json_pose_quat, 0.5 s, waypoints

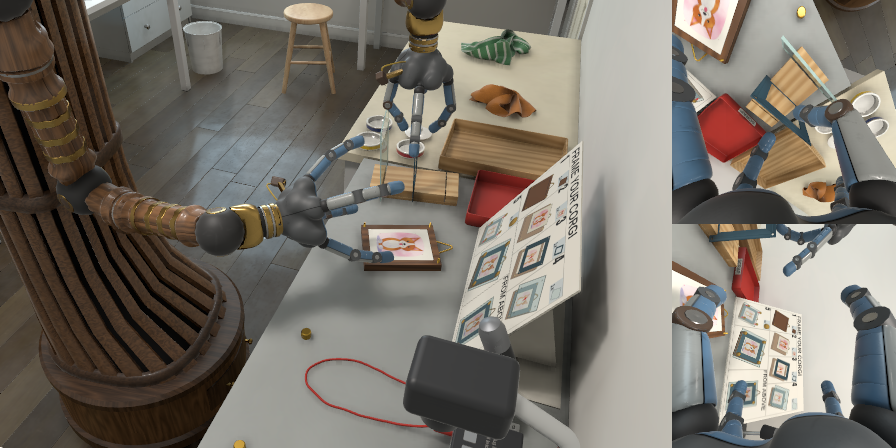R 680 -179 192, 83 56 -3, 42 -58 70, 195, tips 0 -110 178, 110 0 179, 0 110 179, -110 0 179. L 742 143 180, 6 0 -100, -100 -2 -6, 44, tips 0 32 179, 146 0 158, 0 -32 179, -146 0 157. Base. Camera 772 -1023 822, -14 76 -63, 98 20 2
{"right": {"position": [0.680, -0.179, 0.192], "rotation": [0.065, 0.554, 0.456, 0.693], "gripper": 0.195, "thumb": [0.000, -0.110, 0.178], "index": [0.110, 0.000, 0.179], "middle": [0.000, 0.110, 0.179], "ring": [-0.110, 0.000, 0.179]}, "left": {"position": [0.742, 0.143, 0.180], "rotation": [0.021, -0.712, 0.701, -0.019], "gripper": 0.044, "thumb": [0.000, 0.032, 0.179], "index": [0.146, 0.000, 0.158], "middle": [0.000, -0.032, 0.179], "ring": [-0.146, 0.000, 0.157]}, "base": [0.000, 0.000, 0.000]}

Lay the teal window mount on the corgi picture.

{"right": {"thumb": [0.000, -0.110, 0.179], "ring": [-0.109, 0.000, 0.178]}, "left": {"position": [0.743, 0.143, 0.166], "rotation": [0.022, -0.712, 0.701, -0.020], "gripper": 0.038, "thumb": [0.000, 0.029, 0.179], "middle": [0.000, -0.029, 0.179], "ring": [-0.146, 0.000, 0.158]}}
